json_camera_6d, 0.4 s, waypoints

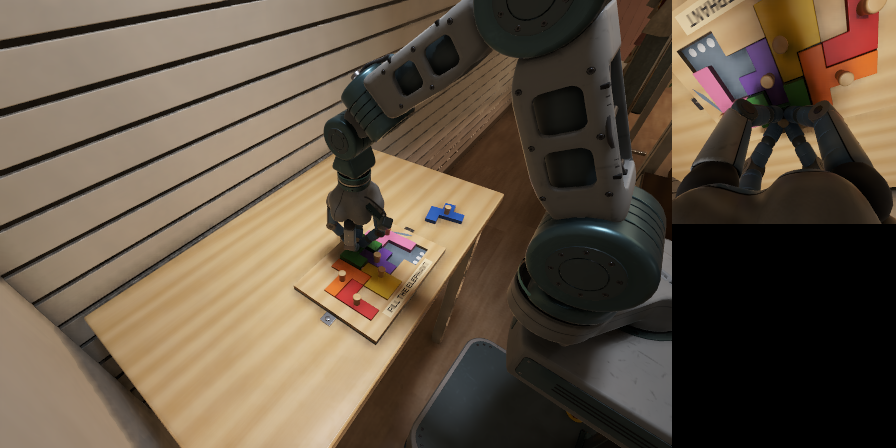R 43 34 702, 6 69 72, -96 -14 22, 9, tips 0 -14 156, 14 0 157, 0 14 157, -15 0 157. Camera 1302, -3 -75 -67
{"arm": {"position": [0.043, 0.034, 0.702], "rotation": [-0.257, 0.710, -0.656, -0.964, -0.144, 0.222], "gripper": 0.009, "thumb": [0.000, -0.014, 0.156], "index": [0.014, 0.000, 0.157], "middle": [0.000, 0.014, 0.157], "ring": [-0.015, 0.000, 0.157]}}

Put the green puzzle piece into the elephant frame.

{"arm": {"position": [0.043, 0.040, 0.707], "rotation": [-0.256, 0.710, -0.656, -0.965, -0.144, 0.221], "gripper": 0.000, "thumb": [0.000, -0.005, 0.151], "index": [-0.005, -0.001, 0.146], "middle": [0.000, -0.004, 0.147], "ring": [0.003, -0.001, 0.146]}}
